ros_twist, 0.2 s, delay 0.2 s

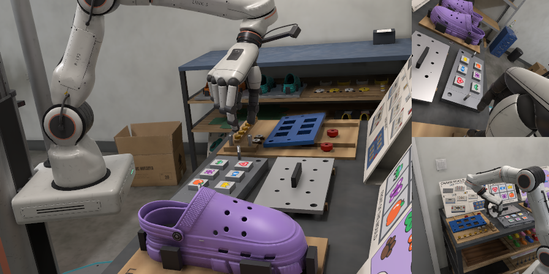R 540 -121 899, 0 -1 -100, -66 -75 0, 24, tips 22 35 176, 22 99 178, 9 61 105, -14 57 94, -30 55 84. Base. Camera 482 -1199 1224, -3 95 -31, 99 0 -11

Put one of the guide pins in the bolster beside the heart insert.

twist: {linear: {x: 0.014, y: 0.026, z: -0.067}, angular: {x: 0.02, y: -0.03, z: 0.09}}
gripper: {position: 0.024}
thumb: {thumb_x: 0.000, thumb_y: 0.000, thumb_z: 0.000}
index: {index_x: 0.000, index_y: 0.000, index_z: 0.000}
middle: {middle_x: 0.000, middle_y: 0.000, middle_z: 0.000}
ring: {ring_x: 0.000, ring_y: 0.000, ring_z: 0.000}
little: {little_x: 0.000, little_y: 0.000, little_z: 0.000}
cmd_vel: {linear: {x: 0.000, y: 0.000}, angular: {z: 0.00}}
